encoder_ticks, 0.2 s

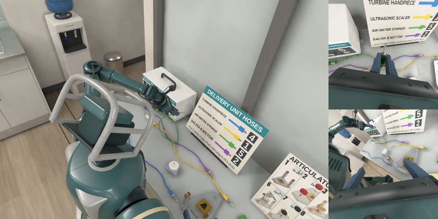R joints -16 31 53 142 -63 98 -9, 254 -250 251, 35 85 -41, 76 -51 -41, 110. L joints 136 69 -139 127 -112 47 50, 482 271 214, 63 -16 -76, -26 -97 -1, 14. Torso joints 440. Base. Camera -26 -436 1035, 38 63 -68, 87 -50 3
1870,2399,2654,3661,1335,3159,1949,110,3600,2837,465,3489,773,2583,2615,14,440,0,0,2048

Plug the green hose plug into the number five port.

1869,2397,2653,3662,1333,3159,1948,110,3506,2912,550,3492,701,2664,2665,0,440,0,0,2048
